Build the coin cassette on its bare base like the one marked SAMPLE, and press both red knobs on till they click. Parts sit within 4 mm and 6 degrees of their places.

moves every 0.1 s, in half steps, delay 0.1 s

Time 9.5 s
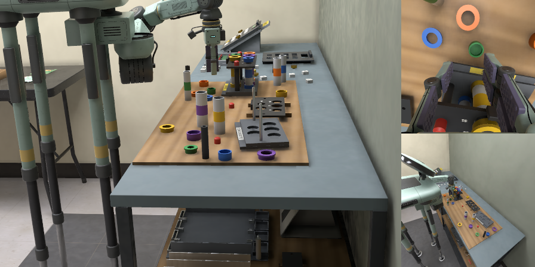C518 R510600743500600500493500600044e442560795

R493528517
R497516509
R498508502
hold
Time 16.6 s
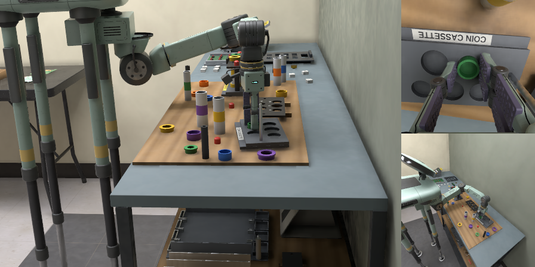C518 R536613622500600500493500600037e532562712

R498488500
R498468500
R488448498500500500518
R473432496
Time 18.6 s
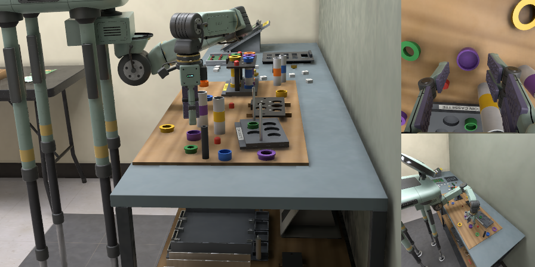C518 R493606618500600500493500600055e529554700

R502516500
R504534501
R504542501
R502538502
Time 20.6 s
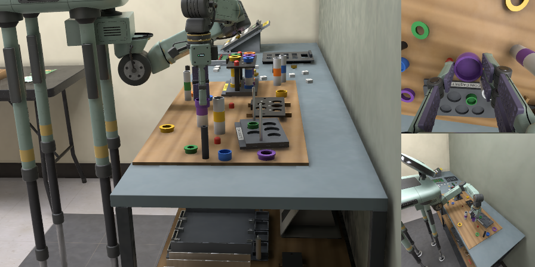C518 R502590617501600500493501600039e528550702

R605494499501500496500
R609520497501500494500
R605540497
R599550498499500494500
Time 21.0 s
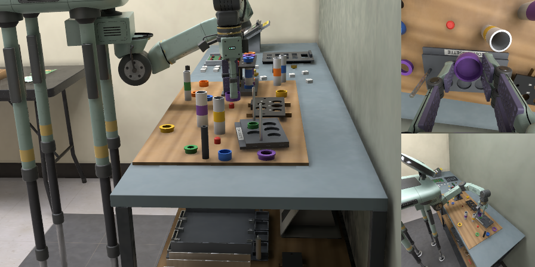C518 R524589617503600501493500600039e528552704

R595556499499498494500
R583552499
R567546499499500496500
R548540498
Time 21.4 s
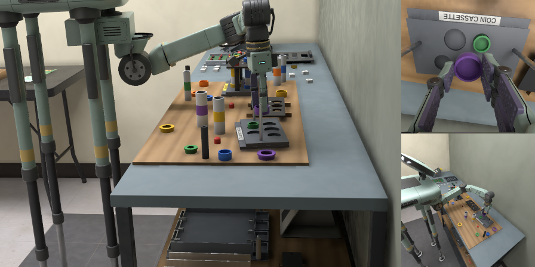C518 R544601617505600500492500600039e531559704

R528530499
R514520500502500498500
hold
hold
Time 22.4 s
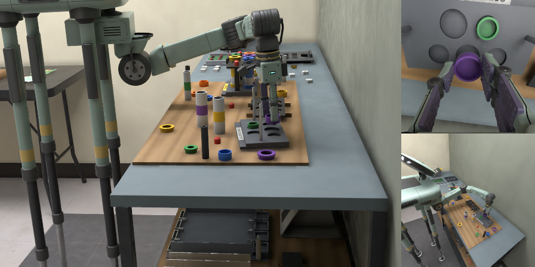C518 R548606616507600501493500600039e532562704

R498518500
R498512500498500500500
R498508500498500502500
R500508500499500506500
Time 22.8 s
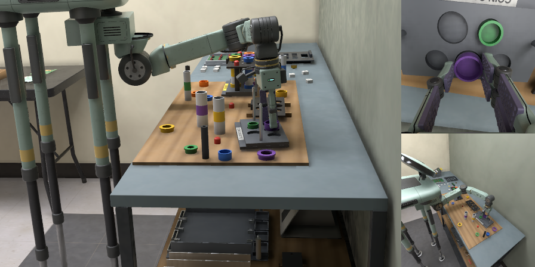C518 R547611616507600500492500600039e533564705

R502508500500500510500
R502508500500500510500
R502506500
hold
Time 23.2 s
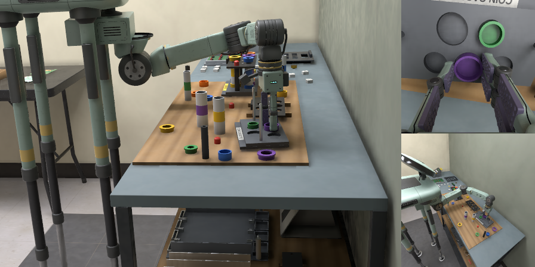C518 R548612616501600500492500600039e533566704

R500502500
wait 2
R500502500500500500510
R500502500500500500508
hold
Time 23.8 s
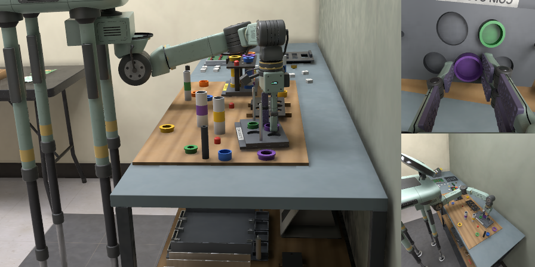C518 R548613616500600500492500600039e533566704

hold
R500488500
R500468502
R503458520500496500506
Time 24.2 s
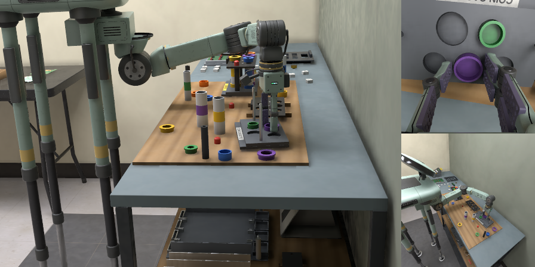C518 R548611616500600500492500600047e533565704

R511462553500490500500
R517476582500486500500
R520490600500482500500
R521496606500480502500
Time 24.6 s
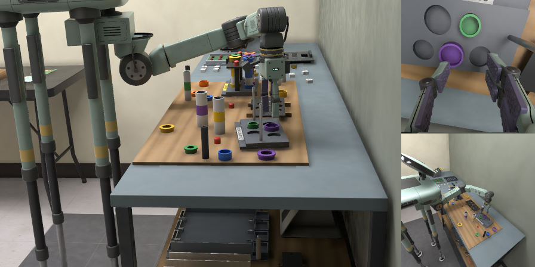C518 R551605629501600500485500599053e532562719

R521498608500480502500
R522500610500480502500
R522500612500480500500
R522498610502480500500
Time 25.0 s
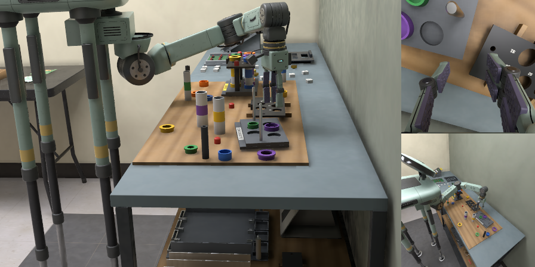C518 R555604649500600499472501596053e529563734

R521498608502480502500e460486579
R522498610500478502500e450474579
R522498610500478500500e449482575
R522498610502480500500
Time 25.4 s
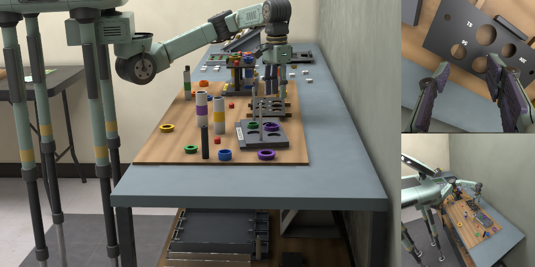C518 R559604673500600499457501591053e520561753

R522500610502480502500
R521500608500480502500
R522498610500480500500
R521498608502480500500
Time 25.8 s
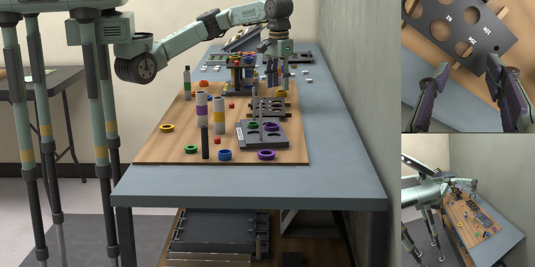C518 R564604696500600499444500583053e511561767

R520498598502482500500
R518500584502484500500
R513506567500488500500
R509510545500492500500
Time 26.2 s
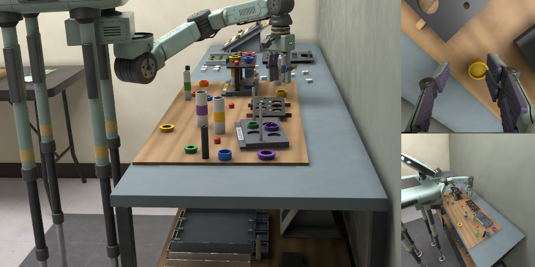C518 R569603719500600500433500574053e501563777

R506512525502494500500
R504510510
hold
hold
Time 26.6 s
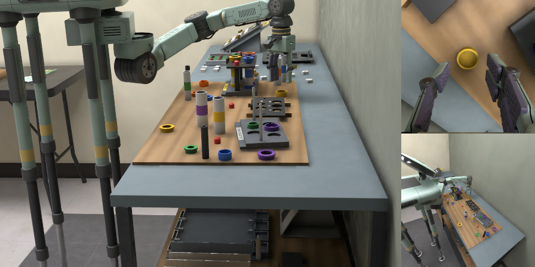C518 R570606724500600500430500572053e500564778

hold
R500516500
R500532500
R500540500
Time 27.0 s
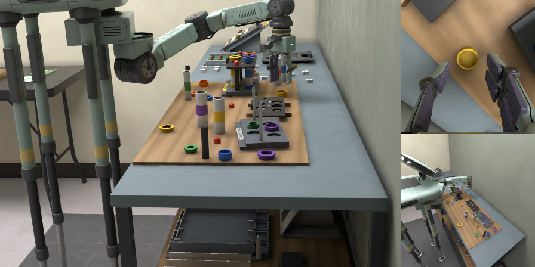C518 R570608724500600500430500572053e500566778

R498538500
R498530500
R500518500498500500460
R500508500500500500460
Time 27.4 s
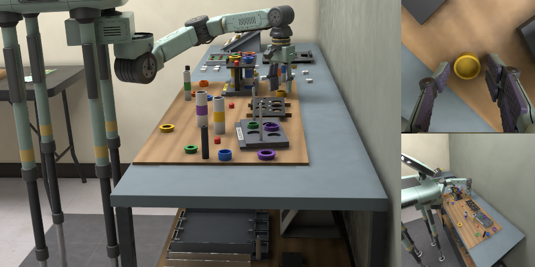C518 R570615724500600500430500572053e500568779

R500504500500500500460
R500502500500500500460
R500502500500500500460
R500500500500500500490
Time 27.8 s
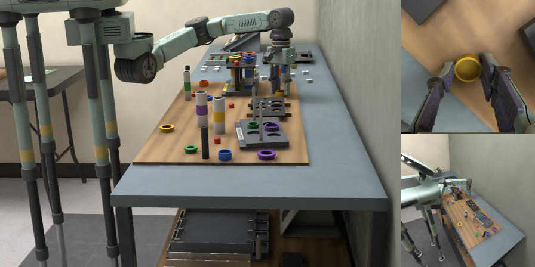C518 R570616724500600500430500572038e500569779

R500500500500500500490
R500500500500500500490
hold
hold
R499482494
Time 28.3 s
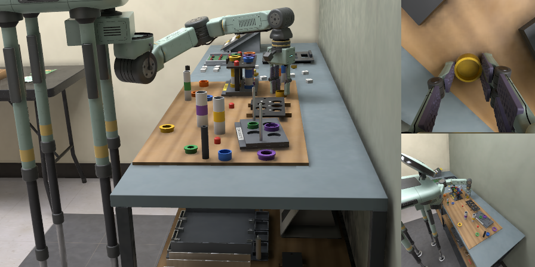C518 R570616724500600500430500572038e500569779

R495464485500498500500
R487458458500496500500
R479462431502494498500
R476466411502492498500
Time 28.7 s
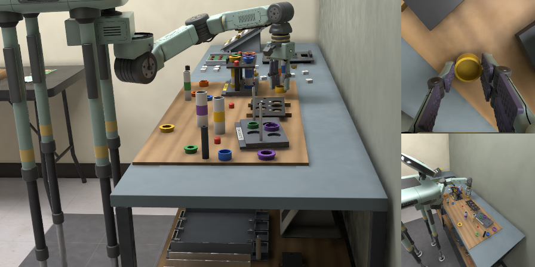C518 R568609717500600500429500570038e502564776

R473464405500492500500
R472464401500492500500
R470466402500492500500
R470466400500492500500
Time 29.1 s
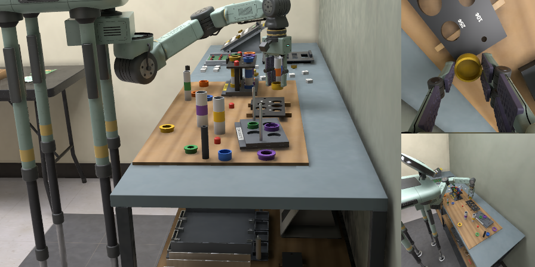C518 R562601697501600501425500566038e509557766

R472466401500492498500
R472464401502490498500
R470466403502490500500
R470466402500492500500
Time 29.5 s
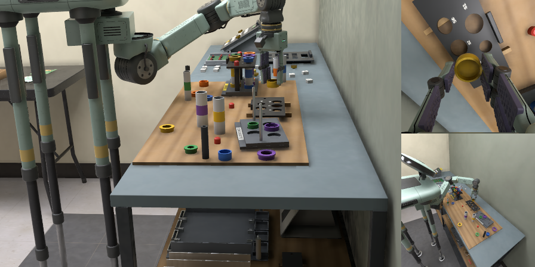C518 R556595679502600502421500561038e514551756

R470466402500492500500
R472466401500492498500e532490420
R472466401500492498500e531496416
R472470401500492498500
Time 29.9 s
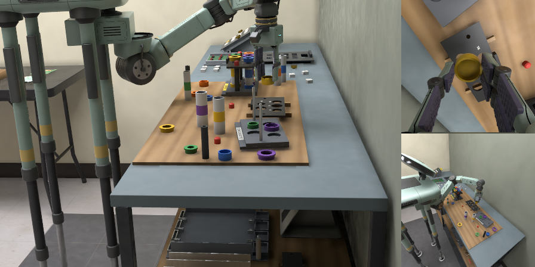C518 R550587658502600504417500556038e520546739

R470476402502490500500
R470494402502490498500
R472514401500492498500e518512412
R473542407500492498500e525538419
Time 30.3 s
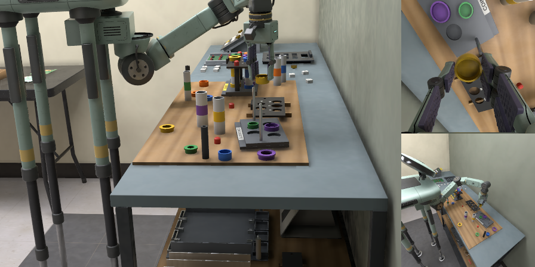C518 R542583634503600505413500549038e525544715

R477564421500494500500e521542432
R479572431500494500500
R482566440
R486556454500496498500
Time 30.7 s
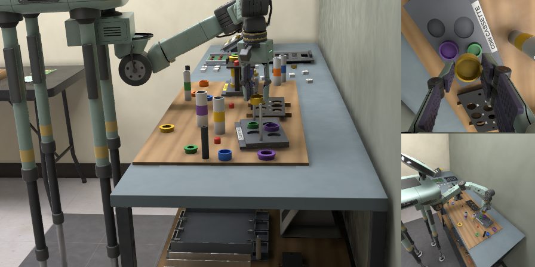C518 R538595619503600506411499546038e528550703

R491548467
R495532481498498500500
R499518492
R500508498
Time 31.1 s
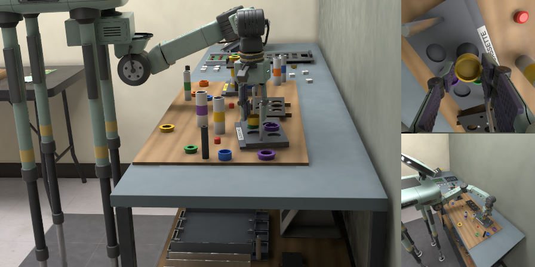C518 R536605611503600506410500544038e529554697

hold
hold
hold
R497512496
R497522492
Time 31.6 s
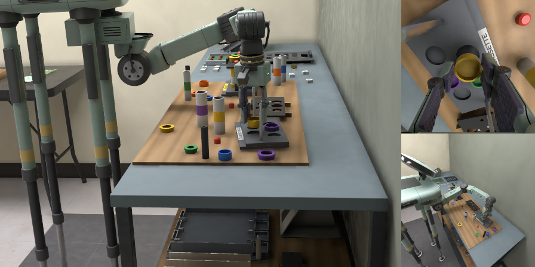C518 R535606611503600506410500544038e529555697

R499524492
R500516498
R500512500
R500510498498500500500
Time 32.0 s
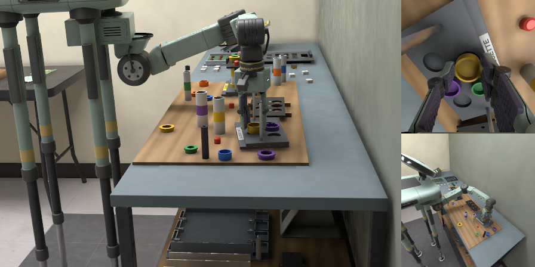C518 R535610609503600506410500544038e529556696

R500510500494500503500
R500508502490500504500
R501506504490500504500
R500506502494500503500
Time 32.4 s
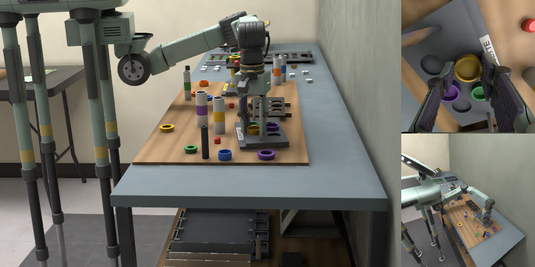C518 R535612609501600502410500544038e530558698

hold
hold
hold
hold
R500502500500500500510
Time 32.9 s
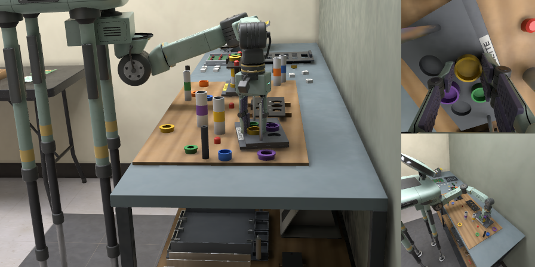C518 R535613610500600500410500544038e531559700

R500502500500500500508
hold
hold
R500488500
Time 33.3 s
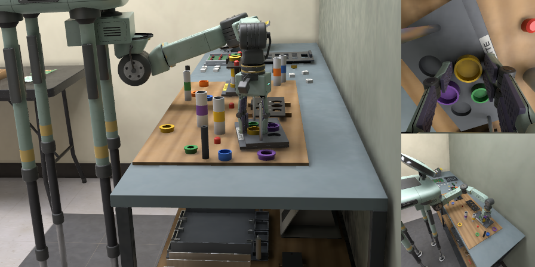C518 R535613610500600500410500544046e531559700

R500470502
R497450517500498500505
R492438538500496500500
R489434560500494500500
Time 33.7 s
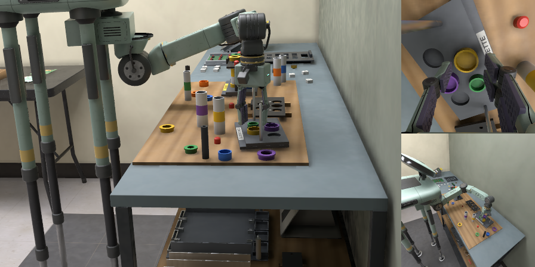C518 R534604613500600500409500542051e530555703

R486434575500494500500
R483436584500492500500
R482434588500492502500
R480446592502492502500
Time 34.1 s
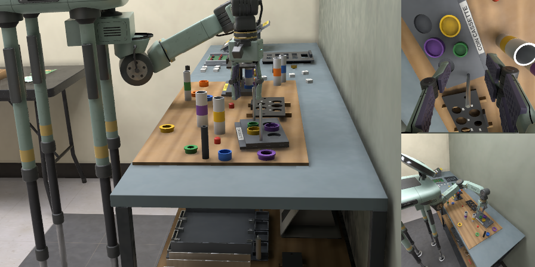C518 R532592628501600499408501538051e527549715

R479470599502492502500
R478490605502490502500
R479498609502490502500
R479502607500490502500
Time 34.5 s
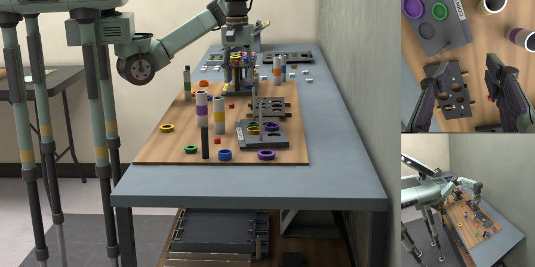C518 R527585652501600499405501531051e520547740

R477504607500490502500
R479504607502490502500
R479504609502490502500
R479504609502490502500
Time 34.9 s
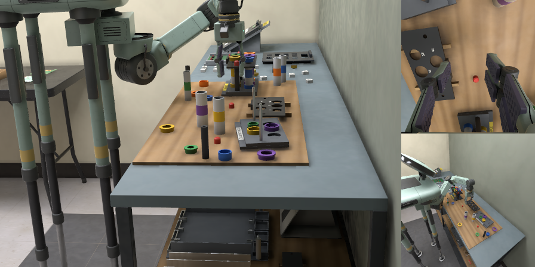C518 R522586675500600499403501524051e511551761

R479504609500490500500e426522591
R477502609500490502500e407510590
R476502605502492502500e395500580
R479504607502492502500e388504573
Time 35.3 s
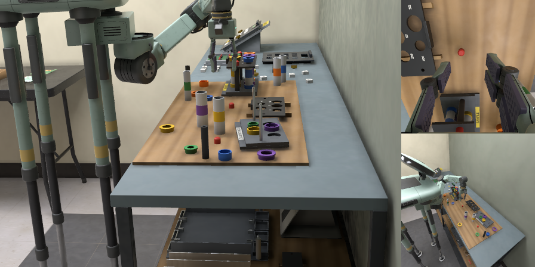C518 R518586695500600499402501518051e498555776

R479504609502490502500e381506566
R477502609500490502500e375506555
R478502605500490500500e371500541
R479504609502490500500e365496530
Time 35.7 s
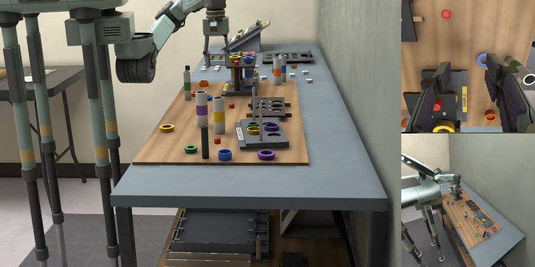C518 R514587718500600499401500512051e473556790

R479504607502490502500e375498516
R477508607502490502500e377498506
R479512607502490500500e382496497
R478514605502490500500e397502492
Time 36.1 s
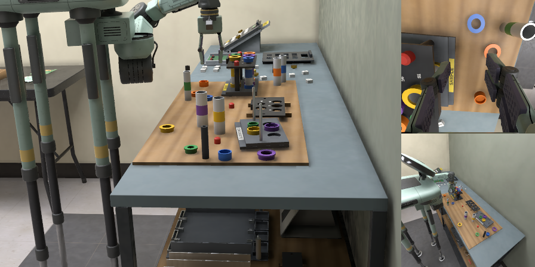C518 R509589741500600499400500504051e445556794

R480514602500490500500e409502486
R480516604500490500500e418502483
R478516605502492500500e430496479
R481522596502492502500e440492479
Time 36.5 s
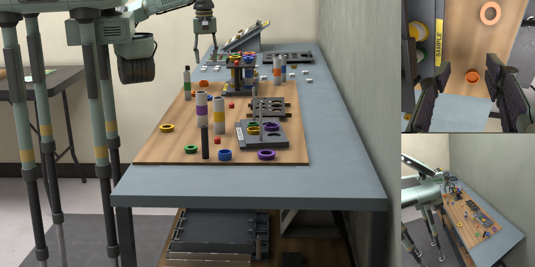C518 R504592766500600499400500497051e421557791

R485534583502492500500e458508489
R489546556502494500500
R496552525
R501546506
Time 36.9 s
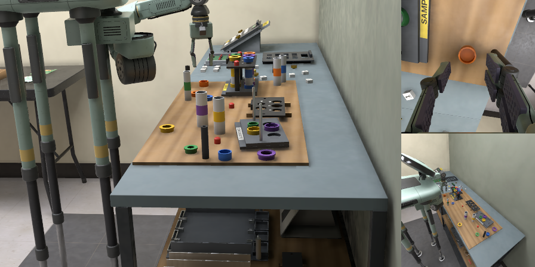C518 R502600778500600499400500492051e415559790

R502530500
R500514498
R500506498
hold
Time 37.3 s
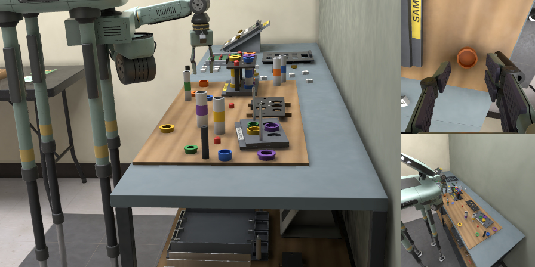C518 R502606778500600500400500493051e414563791

hold
hold
R500516500
R500532500
R502540500
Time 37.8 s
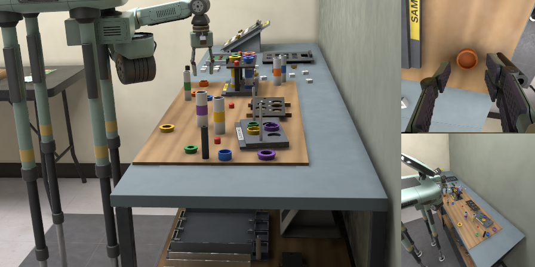C518 R502608778500600500400500493051e414563791

R500538498
R500528498
R500518500500500500460
R500510500500500500460
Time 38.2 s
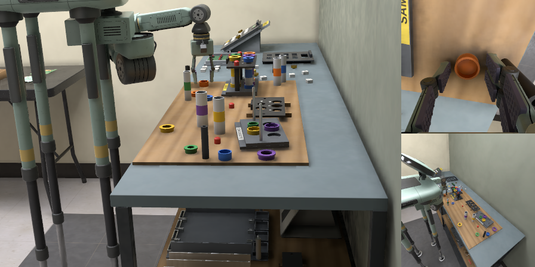C518 R502615778500600500400500492051e413568792

R500506500500500500460
R500502500500500500460
R500500500500500500461
hold
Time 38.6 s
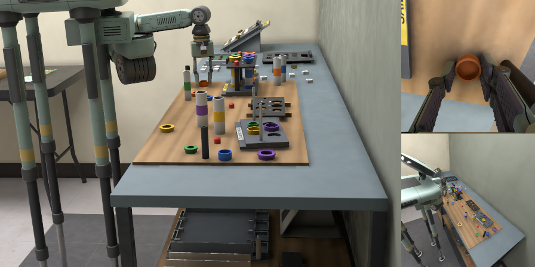C518 R502616778500600500400500492036e413568792

hold
hold
hold
R501480496
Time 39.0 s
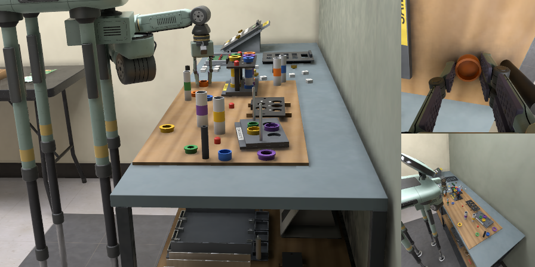C518 R502616778500600500400500492035e413568792

R504460487
R511444466
R517440445502498500500
R523436427e541440493
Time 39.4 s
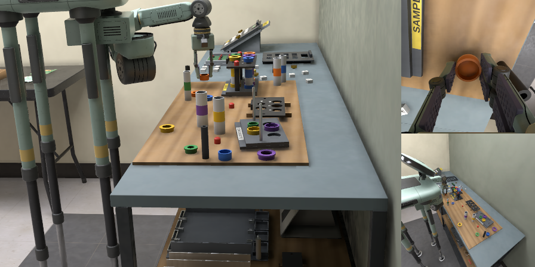C518 R503607773500600500400500492035e415564791

R525434419500498500500e547436490
R527434417498496500500e561456498
R527434417500496500500e576476508
R526440413e591488512
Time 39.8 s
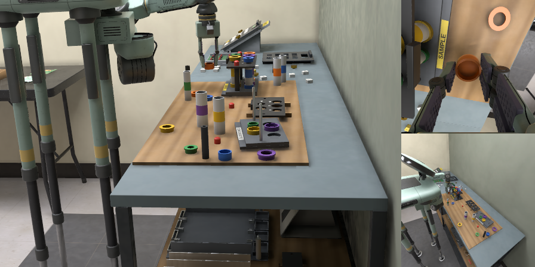C518 R509591754500600502401500490035e430551791

R528448408500498500500e601490508
R531470404500496500500e610498505
R532488400500496500500e614494494
R534498397500496500500e617494485
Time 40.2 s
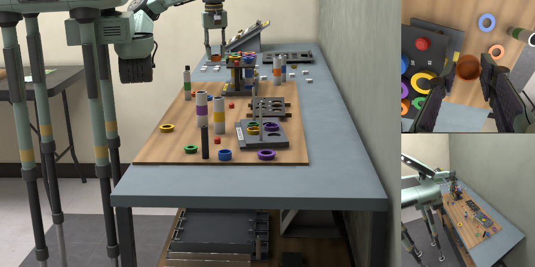C518 R515584736500600503401501488035e447549792

R534498395500496500500e613486474
R534500395
R532500396500498500500e598472452
R534498395500496500500e607486446
